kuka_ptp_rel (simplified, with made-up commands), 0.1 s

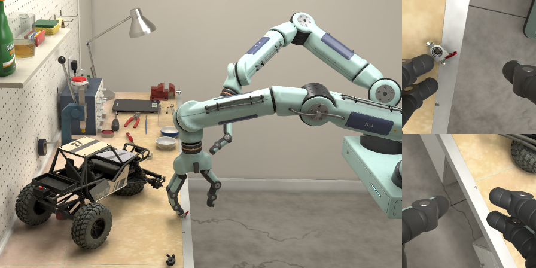R joints 21 48 42 96 131 -32 -99, 733 -52 137, 43 45 -79, 86 -48 19, 45, tips 0 -35 177, 15 32 178, -15 33 178. L joints -5 70 -10 36 -39 95 -10, 778 215 50, -8 0 -100, -96 -25 8, 78, tips 0 51 177, 15 -50 178, -15 -49 178. Torso joints 574. Camera 874 1725 860, -7 -93 -36, -100 5 4

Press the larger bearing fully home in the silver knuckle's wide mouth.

R: PTP_REL {A1 -0.02, A2 0.05, A3 0.00, A4 -0.07, A5 0.03, A6 -0.05, A7 -0.02}
R: GRIP(45.4)
L: PTP_REL {A1 0.43, A2 0.38, A3 0.54, A4 -0.99, A5 -1.13, A6 1.04, A7 -6.85}
L: GRIP(78.5)
